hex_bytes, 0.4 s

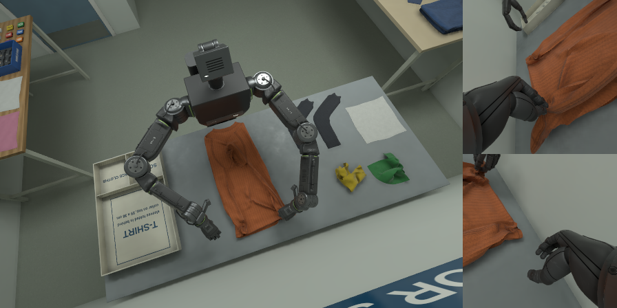R -156 1076 16, 0 100 0, 68 0 -74, 31, tips 13 18 105, 17 61 105, 3 61 105, -11 61 102, -24 62 92. L 190 1128 100, 6 100 4, 86 -7 50, 0, tips 11 -36 104, 19 -42 106, 4 -42 105, -10 -39 103, -23 -40 92. Base. Camera 1187, -6 93 35, 100 7 0

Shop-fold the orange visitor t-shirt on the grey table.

8008008008008008009EB80080080080080080080080080080080080080080080082D6B28167527F284AFFF800800800800800800800800800800800800800800800800800800
